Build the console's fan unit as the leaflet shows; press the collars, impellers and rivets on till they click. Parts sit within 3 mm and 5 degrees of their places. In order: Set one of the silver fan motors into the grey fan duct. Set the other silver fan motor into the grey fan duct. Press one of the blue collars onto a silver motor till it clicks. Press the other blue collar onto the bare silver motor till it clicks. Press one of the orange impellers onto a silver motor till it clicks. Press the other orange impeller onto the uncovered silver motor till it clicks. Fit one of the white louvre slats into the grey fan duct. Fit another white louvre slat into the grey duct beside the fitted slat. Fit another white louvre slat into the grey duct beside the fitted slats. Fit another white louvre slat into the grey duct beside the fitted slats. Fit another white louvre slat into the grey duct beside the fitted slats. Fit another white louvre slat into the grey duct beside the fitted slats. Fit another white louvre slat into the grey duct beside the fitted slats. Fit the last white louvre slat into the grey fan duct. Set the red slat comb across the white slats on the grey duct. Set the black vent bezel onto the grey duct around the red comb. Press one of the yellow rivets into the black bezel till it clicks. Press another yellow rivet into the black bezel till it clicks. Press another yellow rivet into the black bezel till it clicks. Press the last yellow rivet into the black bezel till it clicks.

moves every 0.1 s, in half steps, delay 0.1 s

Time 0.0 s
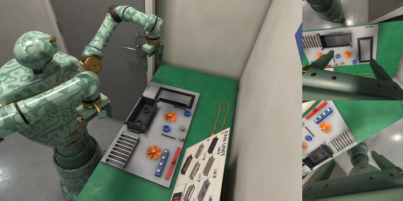C545 R446657374500600500436500423110e388607331 L501651469501600500565500576110e452604521

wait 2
L499500498497502499500
L500502493494504499500
L501504490493506497500e499504506
R498498501 L503504486490508495500e494504506
L505504481486512492500e495510510
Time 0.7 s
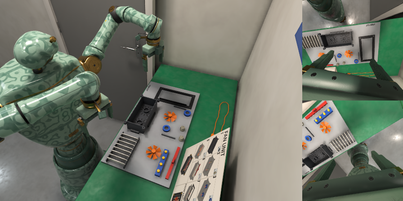C545 R447657374500600500436500423110e388607331 L501652467502600496567502574110e452605522

L505504474482516490500e497516514
L507504470479518489500e498518515
L509504464477522486500e498522515
L512500458474524481500e497524518
L512496450472528477500e498528520
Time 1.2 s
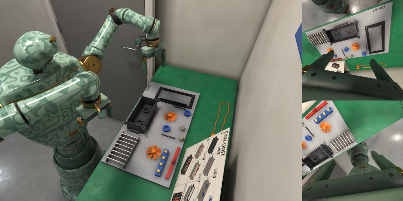C545 R446657374500600500436500423110e388607331 L503653459510597477579506561110e451609525

L511490446470530474500e500530519
L512486443468534468500e500534519
L513478438467536462500e500536519
L515470432466536455500e503538517
L515462432466536448500e505540516
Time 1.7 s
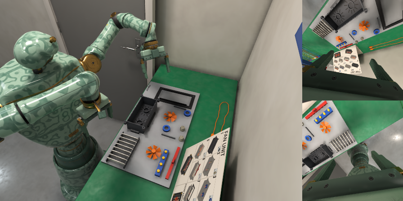C545 R446657374500600500436500423110e388607331 L506649444524582447594496535110e451617530

L517452433468536440500e507542515
L520442436469536430500e511542510
L524436443472532421500e511544510
L528436454478526415500e511540507
L529440468485520411500
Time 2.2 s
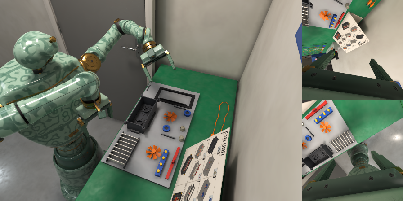C545 R446657374500600500436500423110e388607331 L512636428540543419583446513110e454627533

L530448479492514411500
L524456485497510415500
L516464488503510416500
L504470488505510417500
L492474486507512416500
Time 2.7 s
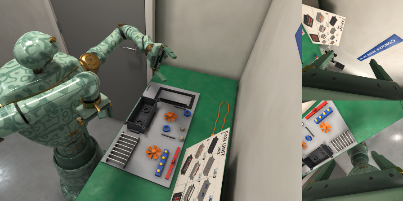C545 R446657374500600500436500423110e388607331 L517624423548504412523403508110e457634533

L474476481507516416500
L457478475507520411500
L439480469506524410500e519530493
L422486468504528408500e521528489
L406492469505532405500e521526489
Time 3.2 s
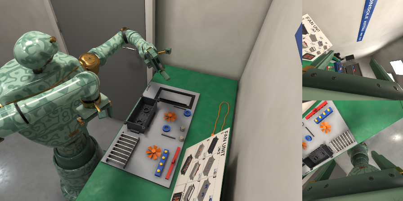C545 R446657374500600500436500423110e388607331 L507618417524478405449414507110e460640532

L395504471503536406500e524522485
L388516475502540405500e527518483
L385532481502542405500e529516482
L390548490505542405500e527510479
L399564496507544409500e529508478
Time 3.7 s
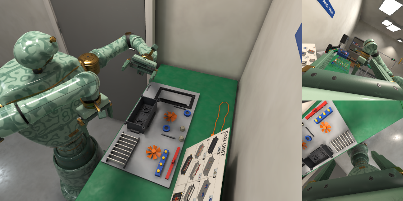C545 R446657374500600500436500423110e388607331 L477624411467484407407488535110e467646527

L413578504510546414500
L430588512514544416500
L449594520515544418500
L468596524518542423500
L487596529522540428500e526496474
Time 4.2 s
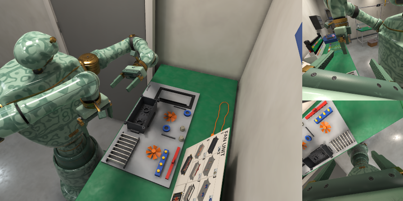C545 R446657374500600500436500423110e388607331 L461645414439525425436540566110e472647523

Re498498501 L504590533522538433500e521486477
L518580536525536438500e520484476
Re498500501 L529574539528532438500e517482478
L539564540528528443500e515482479
L543550539528524450500e512484481
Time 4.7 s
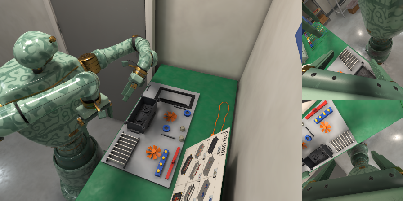C545 R446657374500600500436500423110e388606331 L465666422447571453486547587110e477644517

L547538539527520455500e512484481
L548528536526516458500e510484482
L549520533525514461500e507482484
L547514530524512466500e506480487
L543506528522508470500
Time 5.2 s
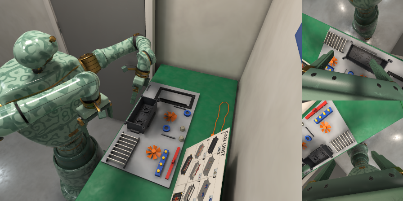C545 R446657374500600500436500423110e388606331 L478675432474594479516525595110e480640513

L539500525519506474500
L532498522517504478500
L529496520515504482500
L524496516513502483500
L519496512510502487500
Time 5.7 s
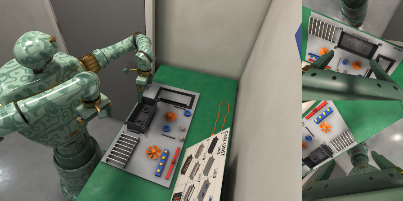C545 R446657374500600500436500423110e388606331 L487675438493600495524507597110e481637510

L513496510508500490500
L510496508506500494500
L505496504502500496500
L501498502
hold
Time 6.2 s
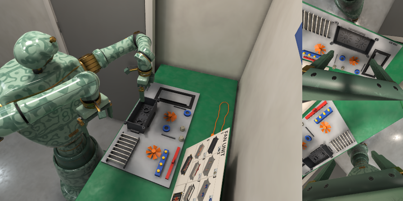C545 R446657374500600500436500423110e388606331 L490674439500600500524500597110e482635509

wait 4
L497498499
hold
hold
R497500502 L500500500
R486502511 L512508497
R470502523500502500460 L527520490500498500460
R450504540500504500460 L548534482502492499460
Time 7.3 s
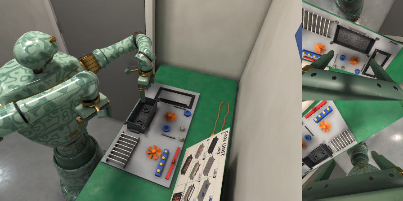C545 R445657375500600500436500424110e388606331 L492675439500600500524500597105e482635509

R435506551500506500460 L565546476502486499460
R434506553500506500469 L578554471499482498470
R441506546 L584558469499480498500
R457504533502502499500 L588560467499478498500
R471502522 L588562467501478497500
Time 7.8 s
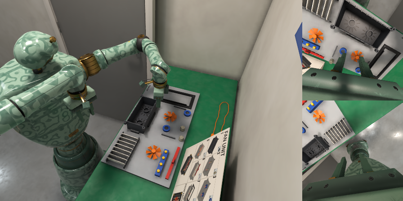C545 R430659387500600499433500426040e385605330 L510688432499600500510500599040e487637501

R486500511 L587562465501478497500
L585560466498478497500
L584560469498480497500e520514434
L578558471499480498500e516518431
L567552475501484497500
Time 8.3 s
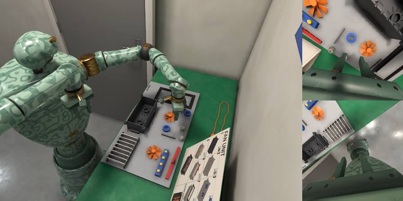C545 R427659389501600500432501426040e385605329 L532704423499600500491500600040e493641485

L551544480
L534534486498496497500
L517524494
L506512499
hold
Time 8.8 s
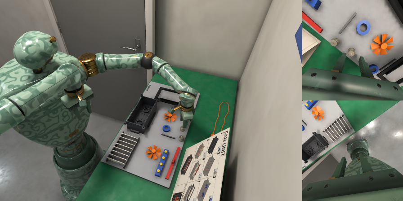C545 R427659389500600500432501426040e385605329 L542713419500600500485500599040e495646473

hold
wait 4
R497498502
hold
hold
hold
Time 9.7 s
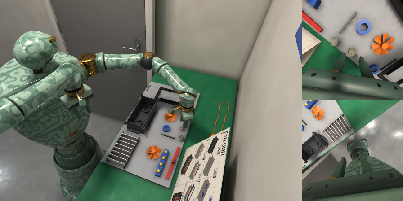C545 R427659389500600500432501426040e385605329 L542713419500600500485500599040e495646473

L498512497
L499528494
L500536496
R500500500 L499536498
L498526501
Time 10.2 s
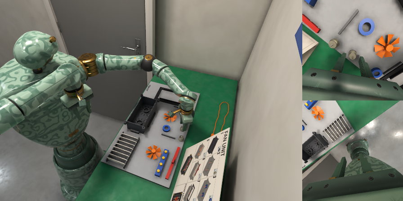C545 R427659389500600500432501426040e385605329 L542719418500600500485500599040e495649471

L500512500
hold
L498500501
L498500501500500500460
hold
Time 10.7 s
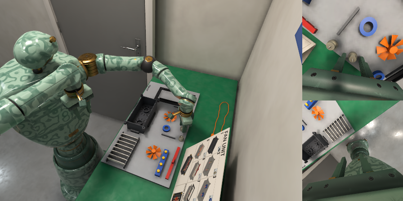C545 R427659389500600500432501426040e385605329 L542722418500600500485500599035e495650471

hold
hold
L498496501
L498482501
L497466502
L490446506
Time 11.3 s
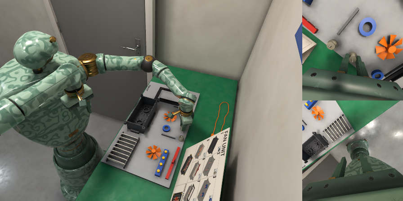C545 R427659389500600500432501426040e385605329 L542720418500600500485500599021e495650471

L480432513498498501500
L465432524498492504500
L452442532500484507500
L436454542498478508500
L426464548498476508500
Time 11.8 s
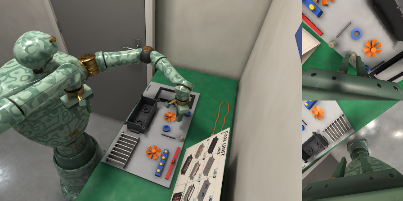C545 R427659389500600500432501426040e385605329 L534705424498600499478501597021e494642481

L417474556497474511500
L412484559497472511500
L409494558497472511500
L409496558496472509500
L410498560496472509500
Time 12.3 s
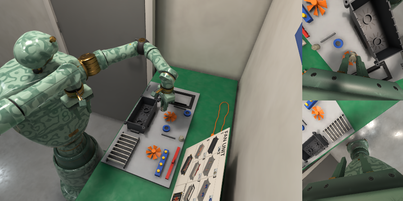C545 R427659389500600500432501426040e385605329 L513701438492600495456501590021e486643503

L412500559495472510500
L418502553496476509500
L428508547497482507500
L450524533
L472542520499496503500
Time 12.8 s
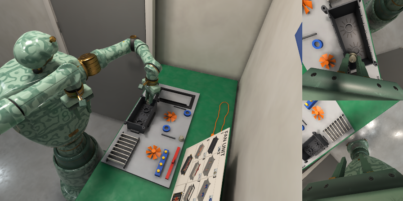C545 R427659389500600500432501426040e385605329 L492702451488599489438501579021e472649523

L489554509
L498558504
L498546501
L498530501
hold
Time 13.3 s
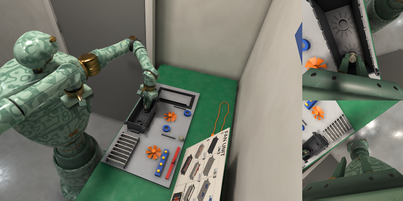C545 R427659389500600500432501426040e385605329 L490714453486598488438501578021e470650525

L500504500
hold
hold
L497508499
L496516500501502502500
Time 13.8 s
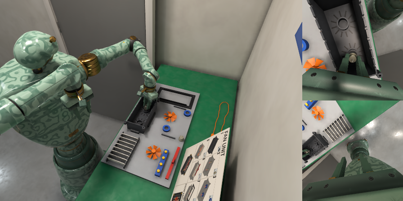C545 R427659389500600500432501426040e385605329 L490716453487598488438501578021e470650525

L497514502
L499508503500500500500
L501504502501500497500
L501502502504500495500
L500502500506500491500
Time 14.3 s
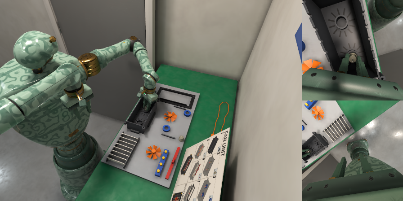C545 R427659389500600500432501426040e385605329 L490719453487599489438500579021e470651525

L500504500510500487500
L497506499512500485500
L496506498512500485500
L498508497508500490500
L499508498504500495500
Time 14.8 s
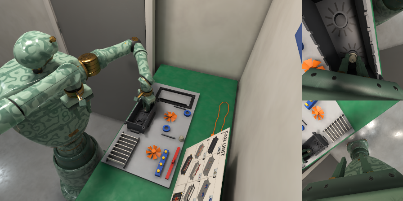C545 R427659389500600500432501426040e385605329 L490720453498600498438500579021e472650522

L498504501501500497500
L498500501
hold
hold
L499500498500500500513
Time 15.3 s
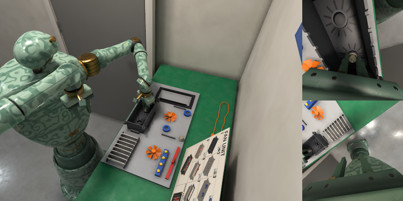C545 R427659389500600500432501426040e385605329 L490721453500600499438500578021e473650522

hold
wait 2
L498496501
L498482501
L500464500
L500442500
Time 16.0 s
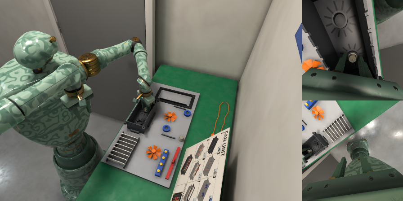C545 R427659389500600500432501426040e385605329 L490720453500600499438500579034e473650522

L501428497
L505430492
L516442483501496502506
L535464462501488502500
L555482440500480500500e552478440
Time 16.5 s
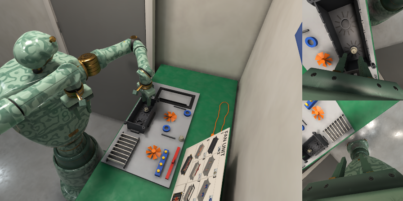C545 R427659389500600500432501426040e385605329 L491704451500600499437500578040e473649522

Re504506500 L568496428500472500500e557474425
L573498424499468498500
L575500423499466498500
L574500422499466498500
L574502422499464498500
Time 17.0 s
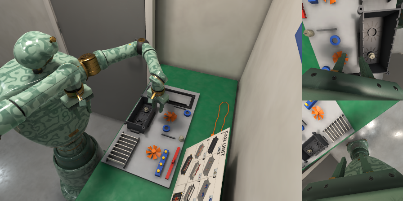C545 R427659389500600500432500426040e386606329 L508702434499600500421500561040e487643503

L574504422499464498500
L574508422501464497500
L575512423501466497500
L570522427499468498500
L563530435499472498500
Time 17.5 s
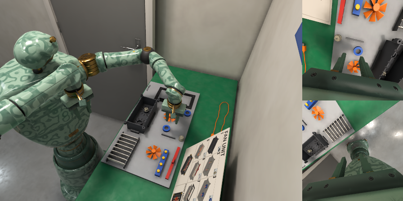C545 R427659389501600500432500426040e386606329 L527703413499600500406499533040e494643477

L548538452499482498500
L532542468
L517538485
L509528495
hold
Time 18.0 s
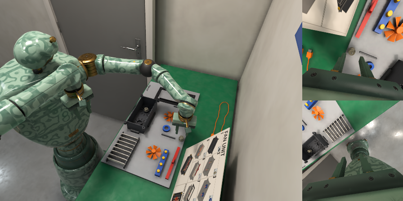C545 R427659389500600500432500426040e386606329 L538712402499600500402499520040e495649459

L500504500
hold
hold
L499512503
L499526503502500499500
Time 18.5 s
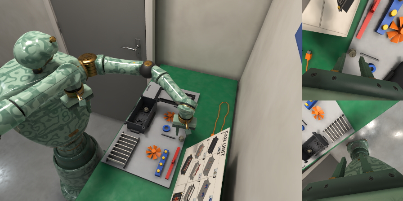C545 R427659389500600500432501426040e386606329 L539714401500600499402500520040e495650458

L499534503
L498530501
L498522501499500498500
L498510501
hold
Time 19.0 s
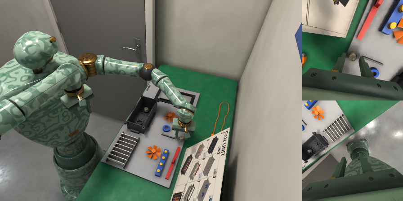C545 R427659389500600500432501426040e386606329 L539721402500600500402500520040e495654458

hold
L500500500500500500460
hold
hold
hold
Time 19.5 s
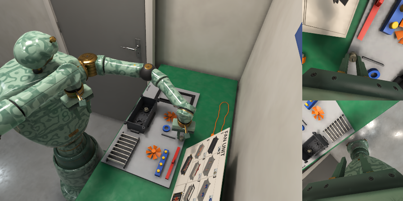C545 R427659389500600500432501426040e386606329 L539722402500600500402501520022e495654458

L498496501
L498482501
L497464502
L487444506
L476432510
L461434517498500501500
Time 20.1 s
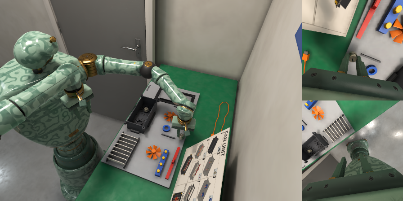C545 R427659389500600500432501426040e386606329 L538716402501600500402501520021e495650460

L448444523495500503500
L432456530492500502500
L419464536492500502500
L407474540490500504500
L402484544491500505500
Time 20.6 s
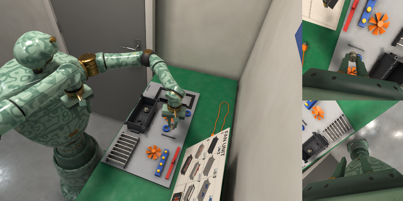C545 R427659389500600500432501426040e386606329 L523702409501600495402502520021e494644478

L399492546491500505500
L399496546491500505500
L399500546490500504500
L401500545490500504500
L406504542493500504500
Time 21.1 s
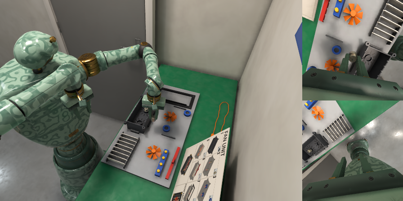C545 R427659389500600500432501426040e386606329 L498700421499599487402501520021e488646499

L419508536495500503500
L445524525
L467542515
L486556508
L495558503
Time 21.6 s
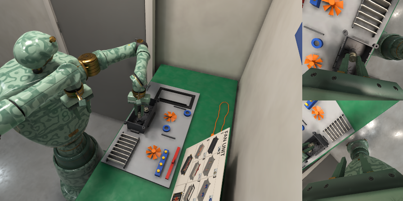C545 R427659389500600500432501426040e386606329 L481707429497598483402500520021e482649510

L498546501
L498530501
L500514500e502496499
hold
hold
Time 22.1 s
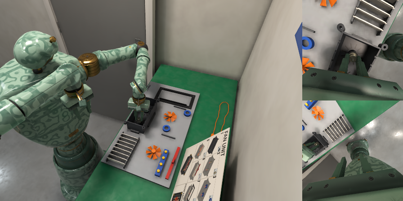C545 R427659389500600500432501426040e386606329 L480716429497598483402500520021e483651510

hold
L498498504
L499500506
L498506504
L498514501
